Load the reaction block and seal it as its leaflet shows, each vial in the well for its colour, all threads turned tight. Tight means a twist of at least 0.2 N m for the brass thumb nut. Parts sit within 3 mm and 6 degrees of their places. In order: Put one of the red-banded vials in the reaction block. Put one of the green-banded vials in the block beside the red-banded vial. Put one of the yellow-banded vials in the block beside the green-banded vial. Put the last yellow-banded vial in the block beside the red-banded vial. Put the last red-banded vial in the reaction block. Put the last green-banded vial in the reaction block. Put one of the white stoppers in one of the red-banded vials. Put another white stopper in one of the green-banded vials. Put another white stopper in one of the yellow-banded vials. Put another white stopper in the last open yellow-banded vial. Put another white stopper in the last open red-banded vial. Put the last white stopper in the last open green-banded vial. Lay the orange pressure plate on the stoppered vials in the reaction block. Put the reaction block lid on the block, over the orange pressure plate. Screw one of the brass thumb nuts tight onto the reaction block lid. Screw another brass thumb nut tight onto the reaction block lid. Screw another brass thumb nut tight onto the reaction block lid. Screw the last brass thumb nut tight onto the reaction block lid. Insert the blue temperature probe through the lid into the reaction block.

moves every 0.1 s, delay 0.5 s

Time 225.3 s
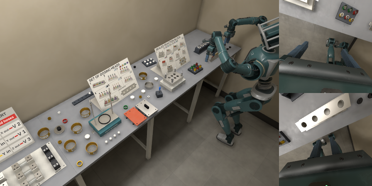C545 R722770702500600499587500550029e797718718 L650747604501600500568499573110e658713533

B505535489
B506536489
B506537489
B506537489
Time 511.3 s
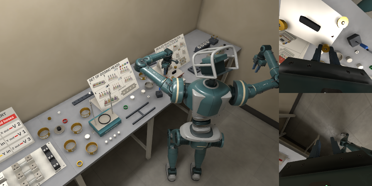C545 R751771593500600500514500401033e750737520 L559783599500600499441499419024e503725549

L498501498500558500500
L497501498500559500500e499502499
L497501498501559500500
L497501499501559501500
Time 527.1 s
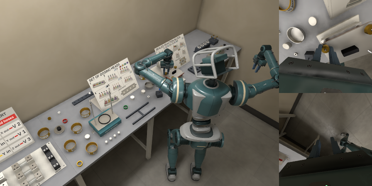C545 R752771593500600500514500401033e750736520 L560784598500600499600500496023e502732550

L500500500500500500500
hold
hold
hold
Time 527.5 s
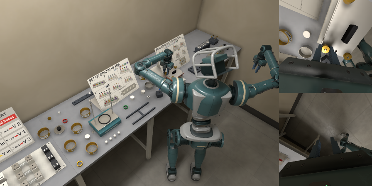C545 R752771592500600500514500401033e750736520 L560784598500600500578499438023e502733550

L499500500500500500510
hold
hold
hold
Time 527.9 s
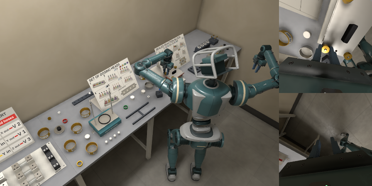C545 R751771592500600500514500401033e750736520 L560784598500600500578500437023e502733550

L500500500500498500500
L499500499500482500500
L499500499500461500500
L499500500499450500500
L499500500499447500500e501496500
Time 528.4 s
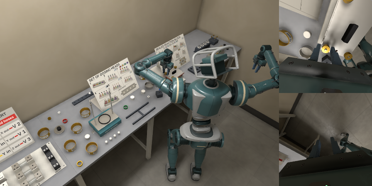C545 R751771592500600500514500401033e750736520 L559784598500600500578500437033e502733550

L500500500499447500500
L501500500500447500500
L500500500500447500500
L500500500500448500500e500496499
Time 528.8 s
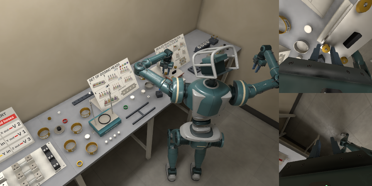C545 R751770592500600500514500401033e750736520 L559784598500600500596500471033e502733550

L500500500500447500500
L500500500500448500485
L500500500500465500500
L500500500500486500500
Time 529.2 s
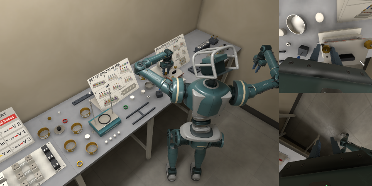C545 R751771592500600500514500401033e750737520 L559784598500600499587501549033e502732550

hold
L499500499500501500500
L499500499500518500492
L499500499500540500500e499499499
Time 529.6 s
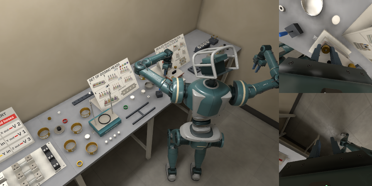C545 R751771592500600500514500401033e750737520 L559784598500600500530500595027e502731550

L500500499500552500500
L500500498500554500500
L499500498500554500500
L499500498500554501500
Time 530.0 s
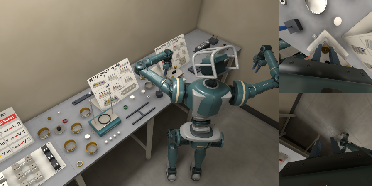C545 R752771593500600500514500401033e750737520 L559784598500600500528500596025e502731550

L499500500500484500500
L499500500
hold
hold
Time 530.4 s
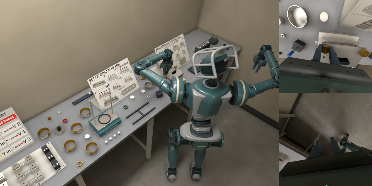C545 R752771593500600500514500401033e750736520 L559784599500600500585500553024e502732550

hold
L499500500500501500509
hold
hold
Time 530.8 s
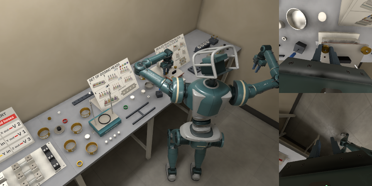C545 R751771592500600500514500401033e750736520 L559784598500600500583500556024e502733550

hold
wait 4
L500496500
L500485500e501491499
L499478495500502500504
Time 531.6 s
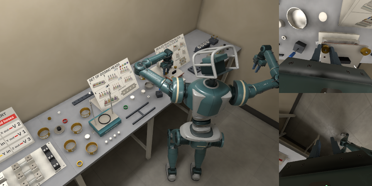C545 R751771592500600500514500401033e750736520 L559784598500600500583500556032e502733550

L497479485500508500500
L495483476500514500500
L494487471500516500500
L494489469500516501500
L494490469500517501500
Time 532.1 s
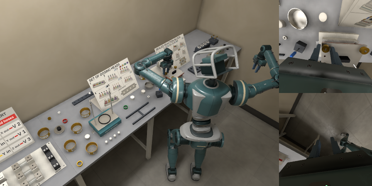C545 R751771592500600500514500401033e750736520 L559781598500600500583500556032e502731550

L494490469500517500500
L493491470500517500500
L494491472499515500500
L496493478499512501500
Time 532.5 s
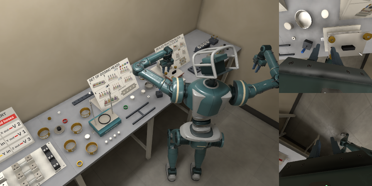C545 R751770592500600500514500401033e750736520 L557774589501600500591499541036e498730544

L497495485500508501500
L498498493500504500500
hold
L500500500499500500500
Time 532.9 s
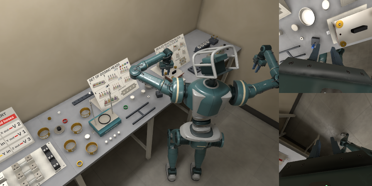C545 R751771592500600500514500401033e750736520 L555769576500600501599499516036e493731536

hold
hold
B498500501
B488501505
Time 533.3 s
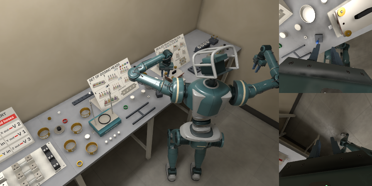C545 R751770592500600500514500401033e750736520 L553767569500600501600500503036e491732531

B474502511
B459502518
B449502523
B444502525
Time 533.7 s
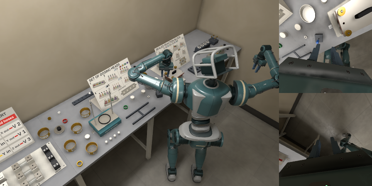C545 R751771592500600500514500401033e750736520 L553767569500600500600500503036e491732532

B444503524
B448503522
B458502518
B471501513
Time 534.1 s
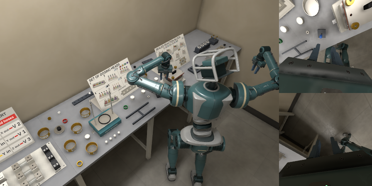C545 R747771587500600500517500401033e748736514 L550767557500600500600500506036e489732518

B486501507
B497501502
L500501502 B500504502
B498507504
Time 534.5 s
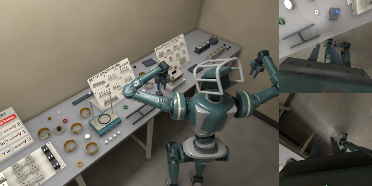C545 R737770571500600500524500403033e743736499 L542767527500600500599500513036e484732484

B496511506
B494514508
B493518511
B491521513
